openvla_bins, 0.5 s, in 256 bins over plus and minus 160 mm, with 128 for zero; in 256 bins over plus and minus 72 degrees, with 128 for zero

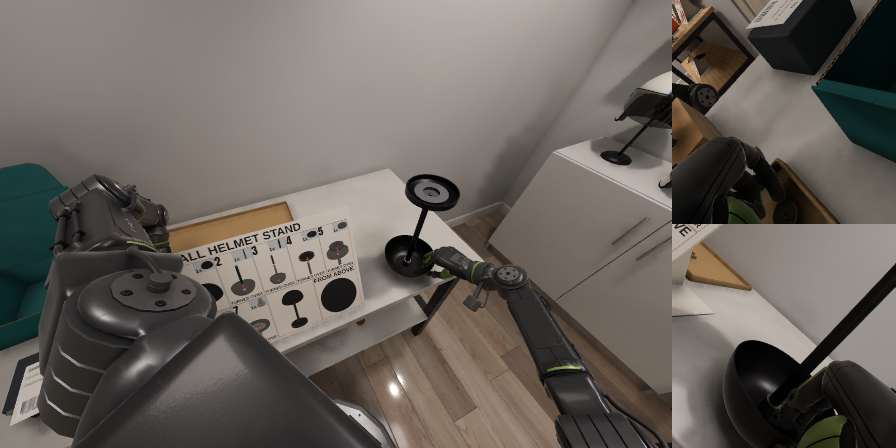R 277 140 726, -23 43 87, -56 -79 24, 0, tips 14 37 124, 23 50 124, 6 52 126, -10 43 56, -22 41 51. L -515 190 730, -1 69 73, -8 -73 68, 10, tips 18 -29 107, 18 -63 108, 6 -45 65, -10 -41 58, -22 -41 52. Base. Head 37 46. Camera 673, 0 -69 -73

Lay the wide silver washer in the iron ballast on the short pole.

128 128 128 128 128 128 1 128 128 128 128 128 128 128 128 128 128 128 128 128 128 128 149 98 121 127 146 139 0 128 128 128 128 128 128 128 128 128 128 128 128 128 128 128 128 128 128 128 128
